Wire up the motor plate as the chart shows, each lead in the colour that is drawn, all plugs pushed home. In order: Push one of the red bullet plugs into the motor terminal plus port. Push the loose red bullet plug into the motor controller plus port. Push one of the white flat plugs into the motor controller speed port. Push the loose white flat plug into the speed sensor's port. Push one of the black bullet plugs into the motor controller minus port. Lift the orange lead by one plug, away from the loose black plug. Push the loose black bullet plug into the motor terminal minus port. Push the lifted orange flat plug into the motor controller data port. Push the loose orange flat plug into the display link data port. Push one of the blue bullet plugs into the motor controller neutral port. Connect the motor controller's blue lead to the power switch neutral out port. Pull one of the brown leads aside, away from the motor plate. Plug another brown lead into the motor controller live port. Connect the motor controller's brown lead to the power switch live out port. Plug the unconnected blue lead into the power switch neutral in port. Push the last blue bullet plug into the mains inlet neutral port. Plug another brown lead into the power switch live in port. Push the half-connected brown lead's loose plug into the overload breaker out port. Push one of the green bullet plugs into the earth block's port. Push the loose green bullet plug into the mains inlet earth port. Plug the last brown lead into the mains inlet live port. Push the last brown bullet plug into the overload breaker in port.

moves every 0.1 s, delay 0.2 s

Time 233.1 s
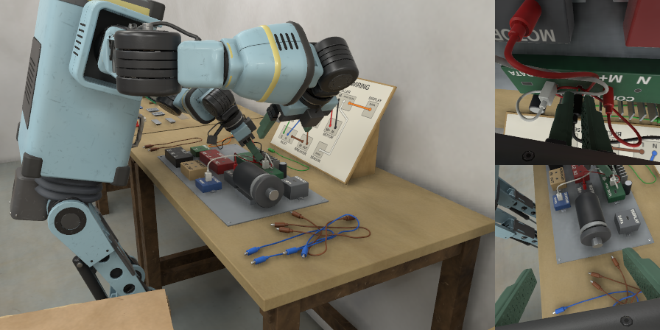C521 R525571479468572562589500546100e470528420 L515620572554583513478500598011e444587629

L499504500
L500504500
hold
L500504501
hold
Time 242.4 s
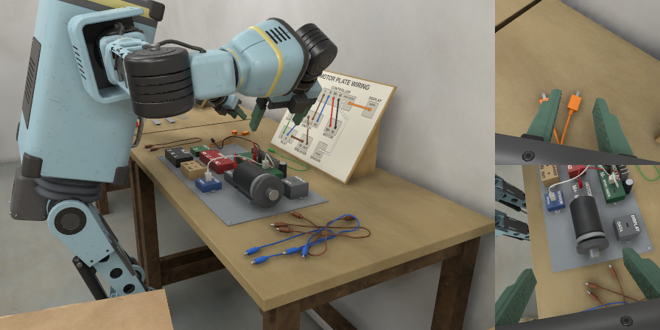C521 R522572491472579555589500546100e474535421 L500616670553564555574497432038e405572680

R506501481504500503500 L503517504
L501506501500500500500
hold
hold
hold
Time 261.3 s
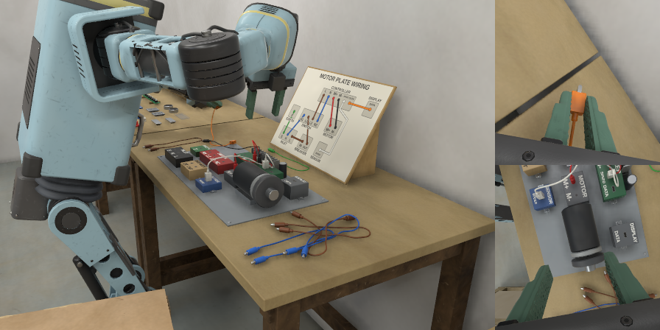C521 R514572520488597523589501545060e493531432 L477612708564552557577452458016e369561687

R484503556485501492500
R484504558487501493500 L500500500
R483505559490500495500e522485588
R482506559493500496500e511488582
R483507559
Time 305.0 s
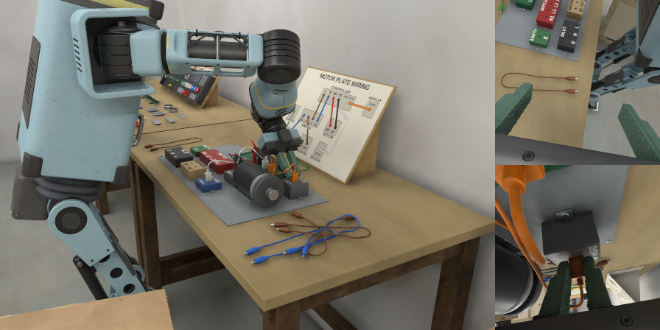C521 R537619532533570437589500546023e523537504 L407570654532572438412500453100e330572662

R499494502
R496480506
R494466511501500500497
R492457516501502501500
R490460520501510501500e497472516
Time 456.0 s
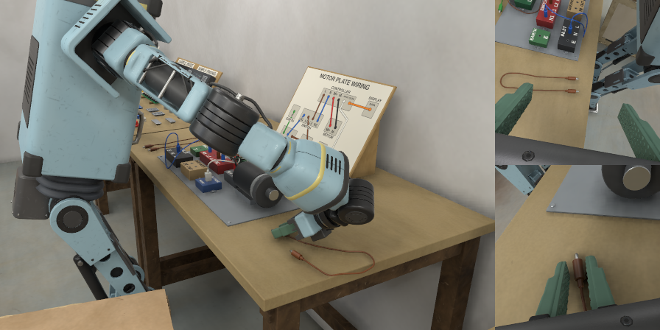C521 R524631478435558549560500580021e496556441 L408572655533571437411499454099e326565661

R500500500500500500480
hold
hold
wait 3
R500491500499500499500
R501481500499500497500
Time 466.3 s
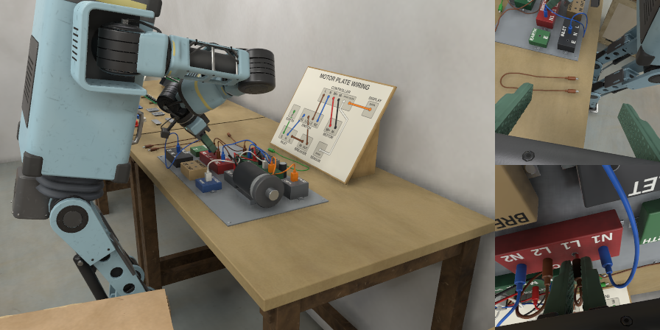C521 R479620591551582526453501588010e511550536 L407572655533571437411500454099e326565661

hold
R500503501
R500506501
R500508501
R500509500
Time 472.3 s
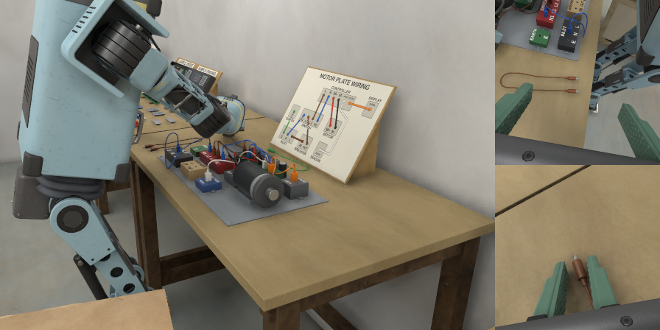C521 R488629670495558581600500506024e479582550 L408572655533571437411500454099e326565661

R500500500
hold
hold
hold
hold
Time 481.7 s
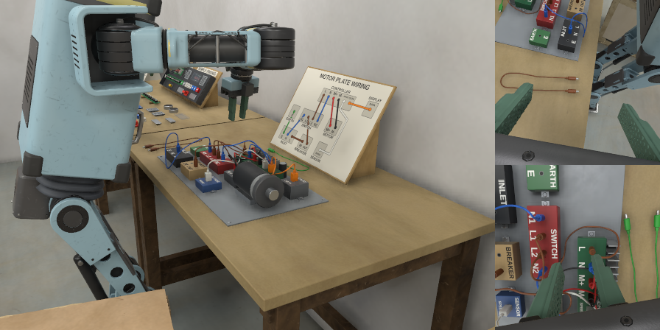C521 R500596597485598516576501565033e521535513 L408572655533571437411500454099e326565661

R533537526520502516500
R519544520516502512500
R507546513511501508500
R498540509506500504500
R495529506
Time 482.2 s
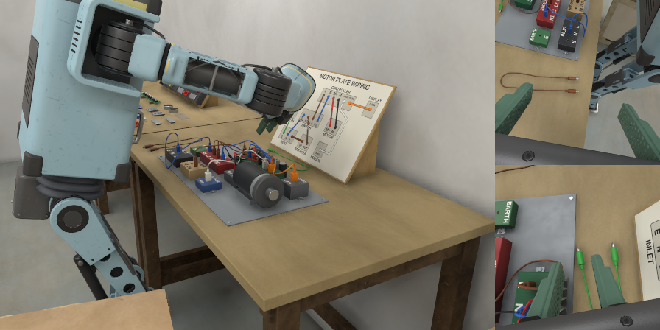C521 R520612611459576550577500564033e517559512 L408572655533571437411500454099e326565661

R496516503
hold
hold
R499500501499498500497
R495501503498488499500
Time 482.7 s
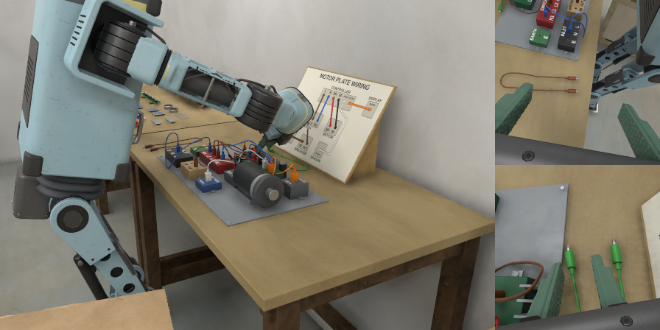C521 R519625614456572554577500564033e513568516 L408572655533571437411500454099e326565661

R491503505498478497500
R490504505498476497500
R492505504497480498500
R495505503498487498500
R497506501499492499500
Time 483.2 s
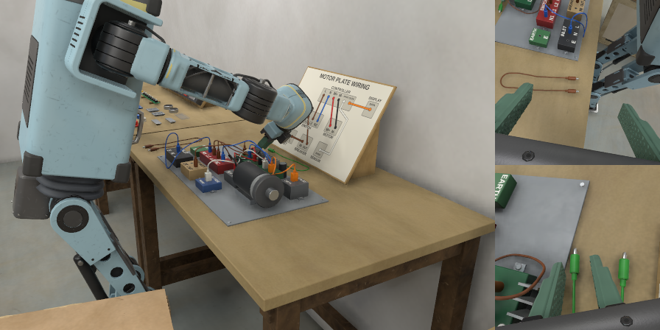C521 R516626615446575539558499582030e509565529 L408572655533571437411499454099e326565661

R499505500
R500502501500499500486
hold
R500500500
hold
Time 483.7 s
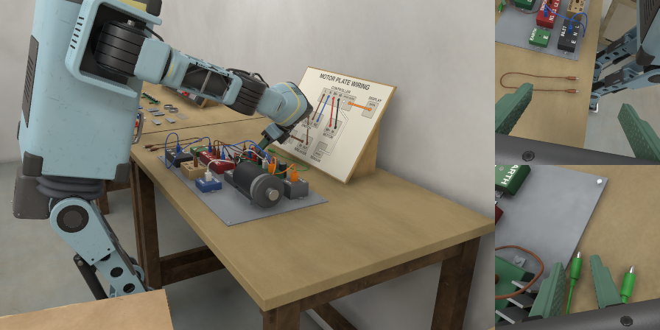C521 R514629616442576529546500589026e503564540 L408572655533571437411499454099e326565661

hold
hold
R500501500
R501502500500501499500
R501503500
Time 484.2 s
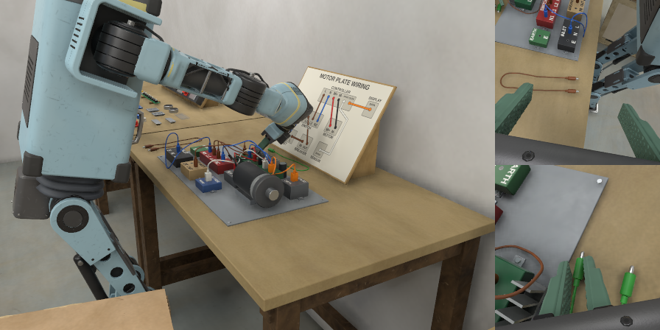C521 R514629616442576529546500589016e503564540 L408572655533571437411500454099e326565661

R500505499
R499506500
R500506500
R500505500
R500500500
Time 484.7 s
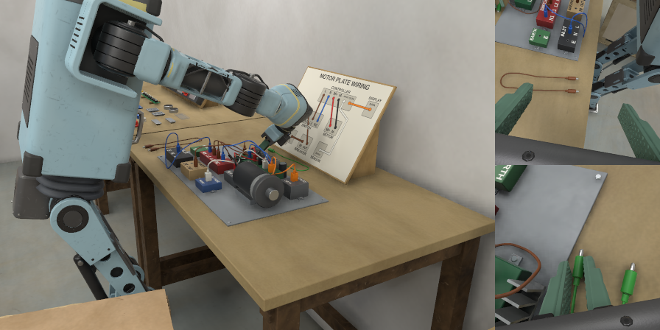C521 R515631616443577530547500588016e503565540 L408572655533571437411500454099e326565661

hold
hold
hold
hold
hold
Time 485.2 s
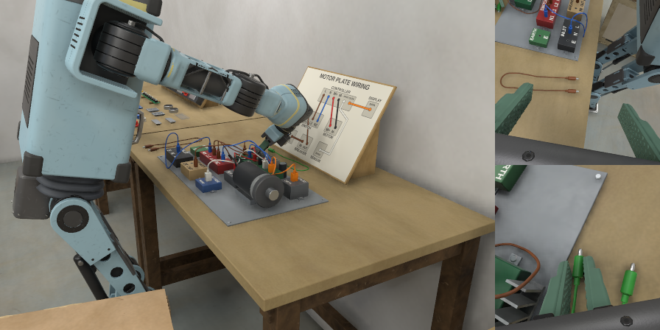C521 R515631616443577530546500589016e503565540 L408572655533571437411499454099e326565661

R500500500500500500492
R500500500499500500492
R500500499499500500494
R500500500500500500495
R500500500500500500495
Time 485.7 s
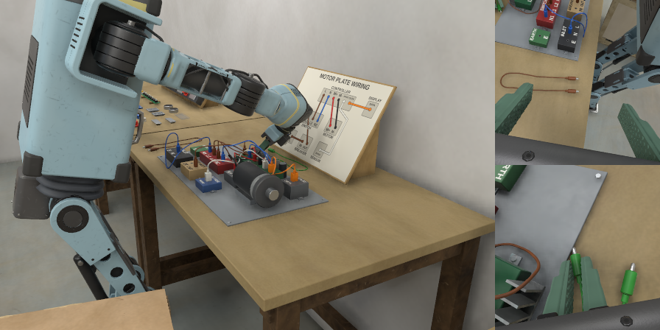C521 R515631616443577529547501589010e503564540 L408572655533571437411500454099e326565661

hold
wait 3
R500492500502501499500
R500483500503502497500
R501476499504504495500
R501473500506506493500
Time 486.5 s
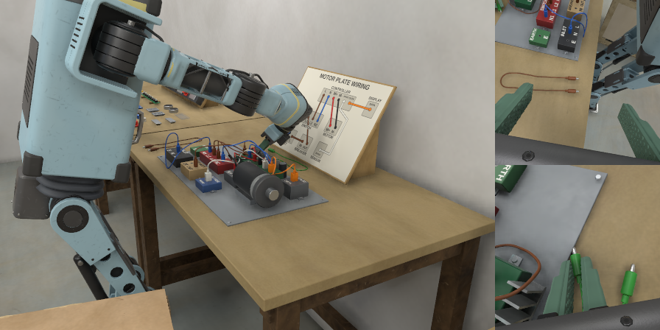C521 R515629616444577530547499588010e504564538 L407572655533571437411499454099e326565661

R503470500508508492500
R504469501509509492500
R503463504510511492500
R502454508511513491500
R501447511513515490500
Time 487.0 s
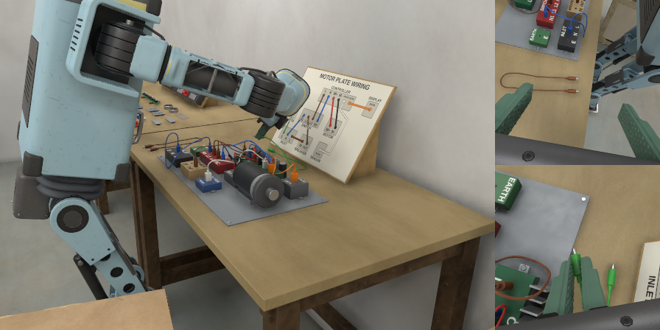C521 R516614616460579546556482581010e515560518 L408572655533571437411500454099e326565661

R501443512515517489500
R503441513517519489500
R505440515518521491500
R505444516516520493500
R504449516515518494500
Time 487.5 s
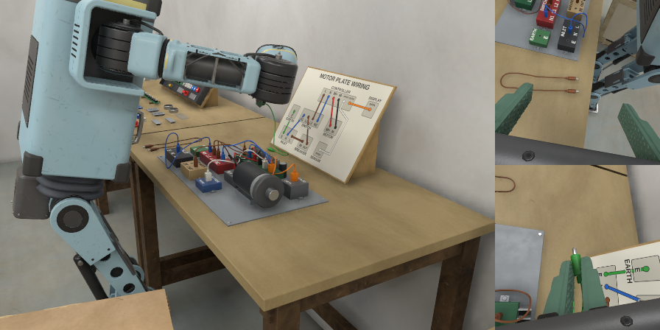C521 R517585622493568573570452552010e521548505 L407572655533571437411500454099e326565661

R503454516514517496500
R503456516514516498500
R503456516514516500500
R502456517514515502500
R500456517512514506500e495497527
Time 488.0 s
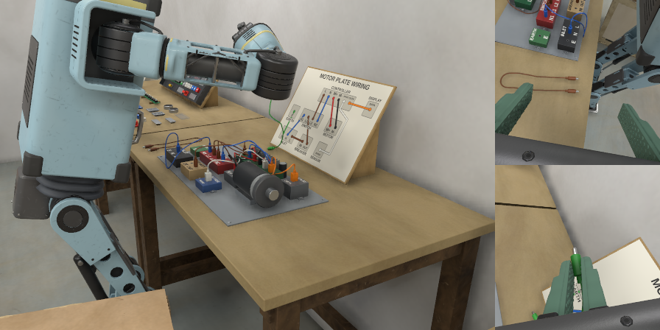C521 R519557630525545586576436511010e521547509 L408572655533571437411499454099e326565661

R499459516511512509500e494492528
R496465515509510511500
R494472514507508511500
R496478510506506509500
R498482506505505506500
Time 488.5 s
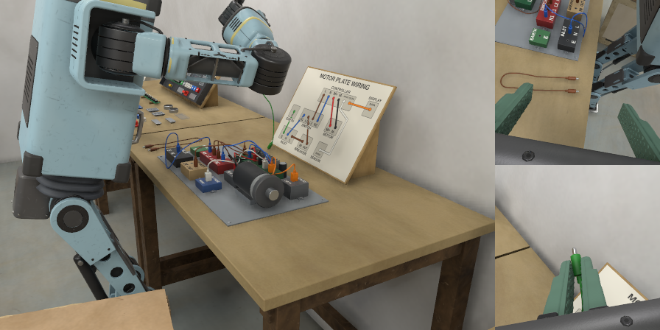C521 R518535639541531586583448479010e518546523 L408572655533571437411500454099e326565661

R498481506505504506500
R496479509505504508500
R494482511504504509500
R493487511503503508500
R495493508502501505500
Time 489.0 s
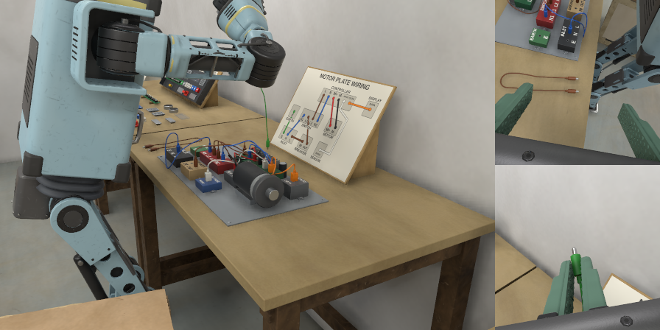C521 R516523644545529585587464467010e514543532 L408572655533571437411499454099e326565661

hold
hold
R500500499500500500500
hold
hold
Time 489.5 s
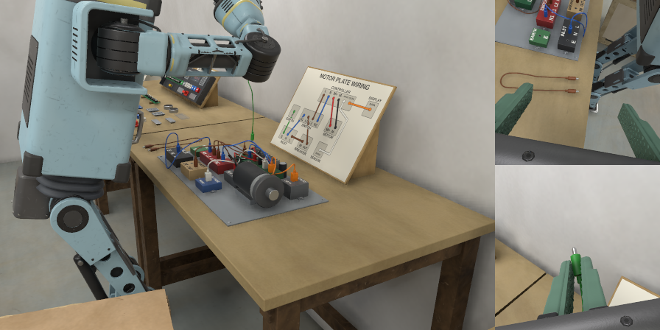C521 R514520647544530584589472463010e512541537 L408572655533571437411499454099e326565661

hold
hold
hold
hold
hold
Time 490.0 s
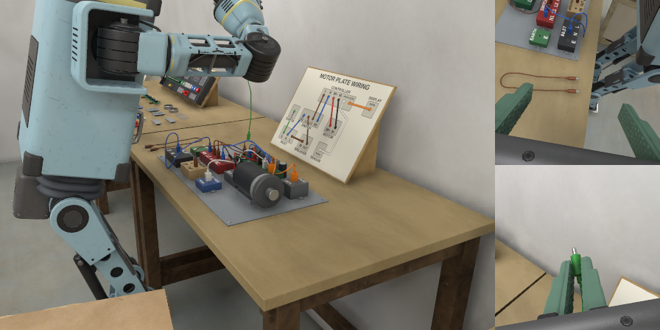C521 R514520647544530584589472463010e512541537 L408572655533571437411500454099e326565661

hold
hold
R495500508500500505500
R490501515500501511500
R486505518499501514500
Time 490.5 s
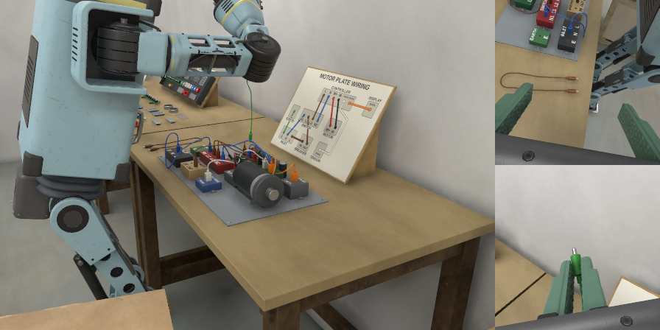C521 R514520647544530584589472463010e512541537 L408572655533571437411500454099e326565661

R485510518498501515500
R488518514496501516500
R490524509494502517500
R489526509493503520500
R485526511492503524500
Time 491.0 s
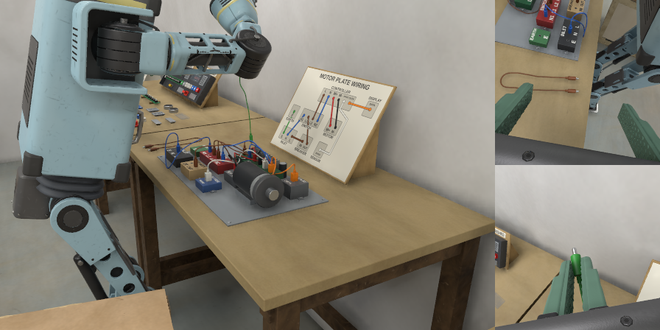C521 R508524655536544582593494463010e506541546 L407572655533571437411500454099e326565661

R479530509490504528500e487497516
R475534505488505530500e489495513
R476539497485505530500
R477543489484505529500
R479544483482506528500
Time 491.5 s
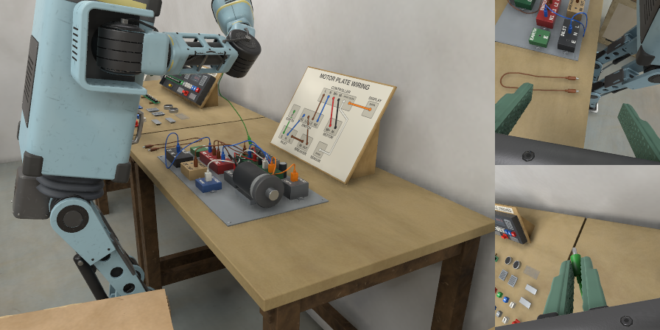C521 R498540660514569571584530454010e499541555 L407572655533571437411499454099e326565661

R479542478481506527500e496514501
R477540471480506526500e501515495
R476539465480507525500e506518489
R475537461480508524500e507523485
R475537459479508523500e505528483
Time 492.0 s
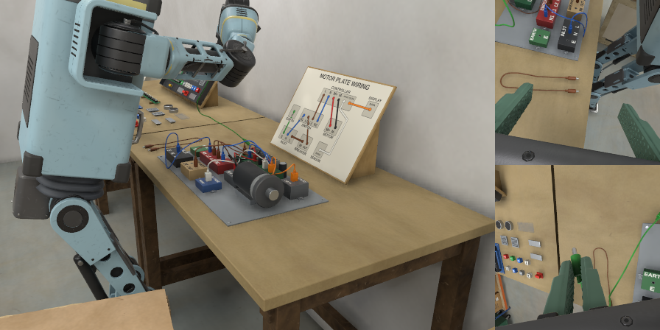C521 R486564650478587543555548432010e496549556 L407572655533571437411499454099e326565661

R476539461479509522500e505528481
R478541464479510521500e502529480
R481542469480510519500
R484542474482509517500
R487538477486507513500
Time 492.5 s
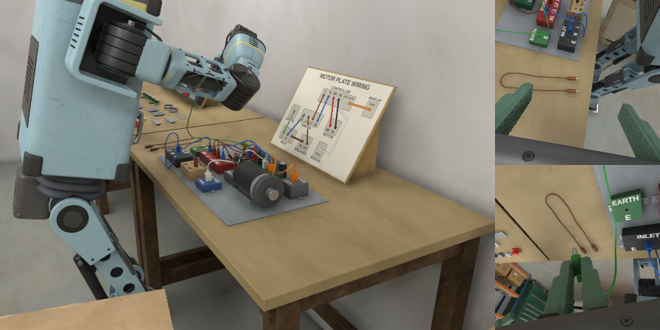C521 R473585629446582517523534409010e499563546 L407572655533571437411500454099e326565661

R488534478489506510500
R490529481490506509500
R492527486490506508500
R496526492490505506500
R498526497492505505500
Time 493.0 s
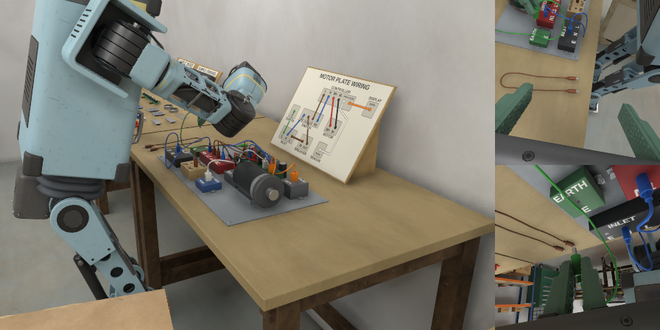C521 R466605616428569506503511401010e496578537 L408572655533571437411500454099e326565661

R499522500496503503500
R501516500
R501508500
hold
hold
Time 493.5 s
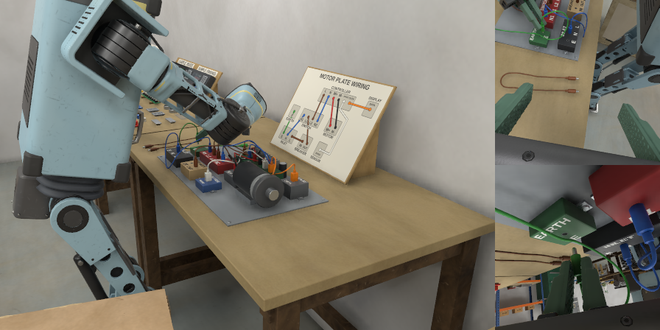C521 R465617614423564503496500400010e492582537 L408572655533571437411500454099e326565661

R500500500
hold
R500500499
R502499497
R504499494
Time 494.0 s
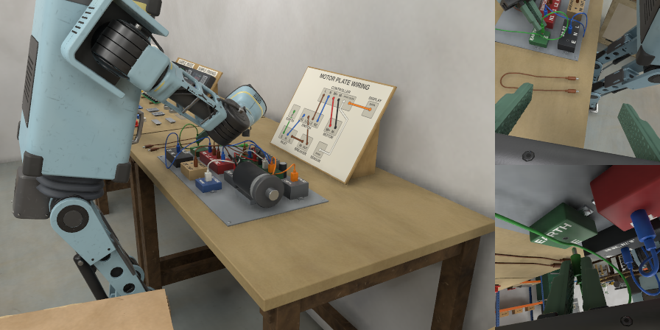C521 R465618614423564503496500400010e492583537 L408572655533571437411499454099e326565661

R505501493
R505503493
R503504496
R501505499
R498504504
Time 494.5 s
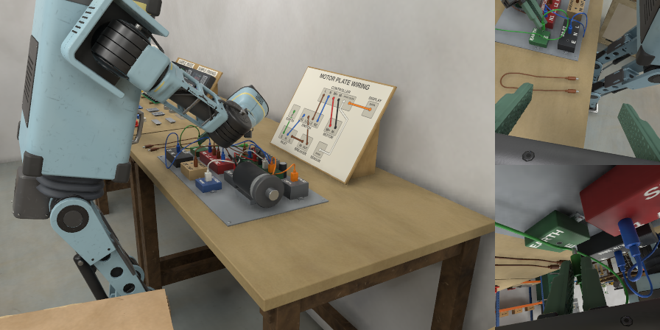C521 R466618612423564503496500400010e494583534 L408572655533571437411499454099e326565661

R496502508
R494500512
R493500514
R492500514
R492500514
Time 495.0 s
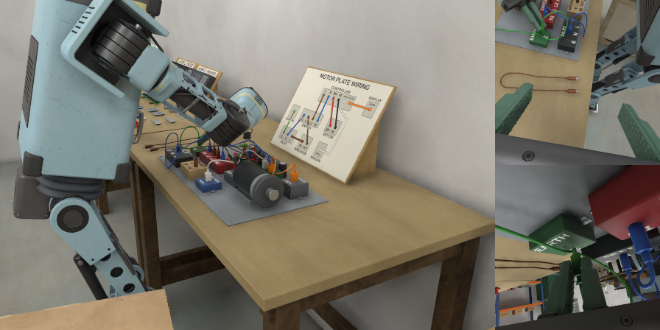C521 R465620614423564503496500400010e492583537 L408572655533571437411500454099e326565661

R493500513
R494500513
R494500512
R495500509
R497497506
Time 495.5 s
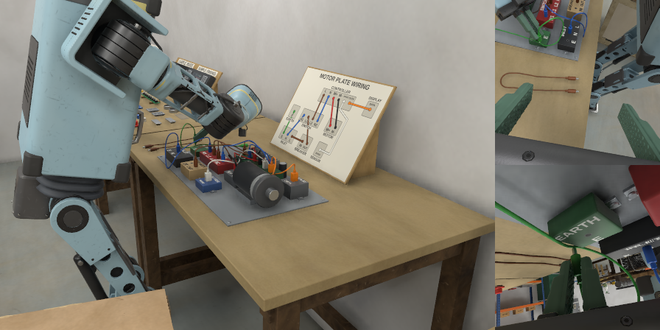C521 R461620622423564503496500400010e488580544 L408572655533571437411499454099e326565661

R499494503
R502492497
R505493492
R508495488
R509498485
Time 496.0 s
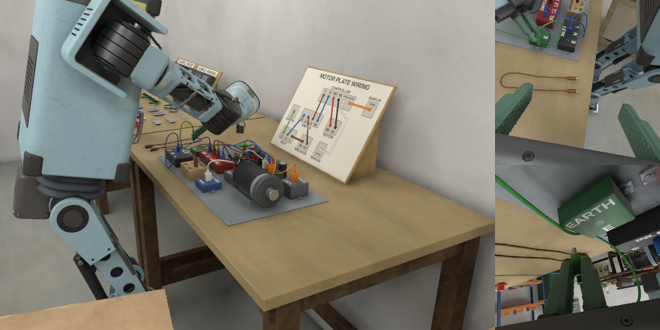C521 R460618624423564503496500400010e488578546 L407572655533571437411500454099e326565661

R509500485e505508487
R508502487
R506503491
R504502495
R502501497
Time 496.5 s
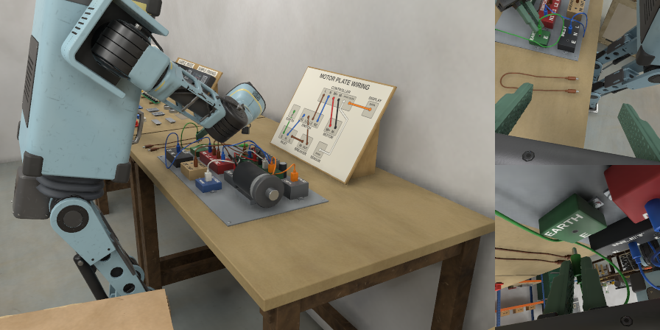C521 R465617617423564503496500400010e491582539 L408572655533571437411499454099e326565661

hold
hold
hold
hold
R501504501
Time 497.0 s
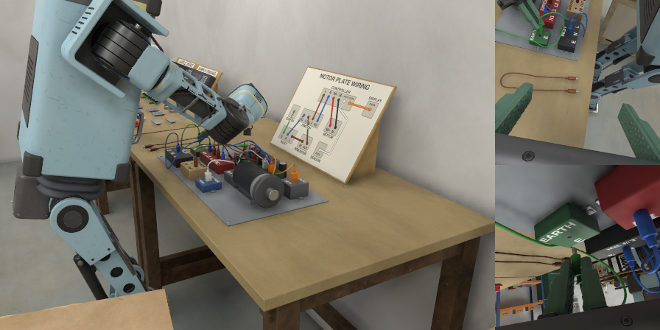C521 R466617615423564503496500400010e492582538 L408572655533571437411500454099e326565661

R503507502
R502507502
R501505501
R500504500
R500503500
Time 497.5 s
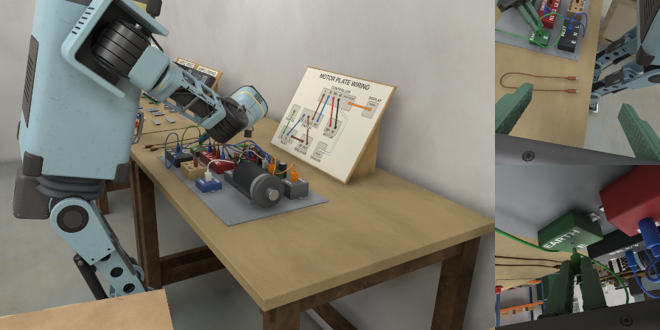C521 R466619616423564503496500400010e491582539 L408572655533571437411499454099e326565661

R500503500
R500504500
hold
hold
hold
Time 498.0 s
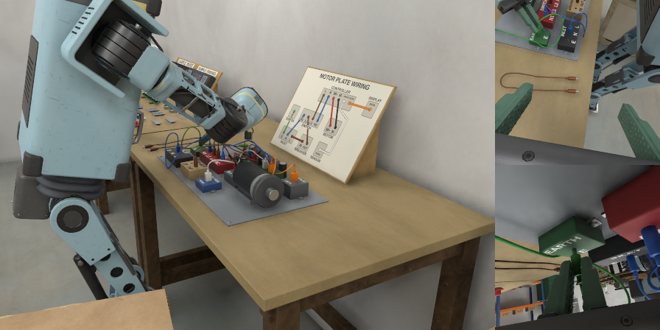C521 R466621616423564503496500400010e491582539 L408572655533571437411500454099e326565661

R500503500
R500505500
R500507500
R500509500
R500510500
R500512500
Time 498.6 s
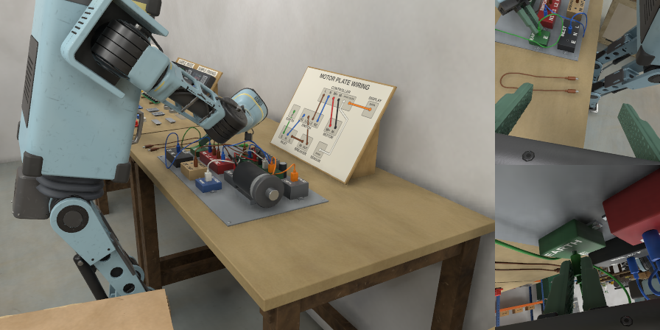C521 R467622616423563503496500400010e491582539 L407572655533571437411500454099e326565661

R500511500
R500513500
R500515500
R500501501500500500500
R500500500499501498500
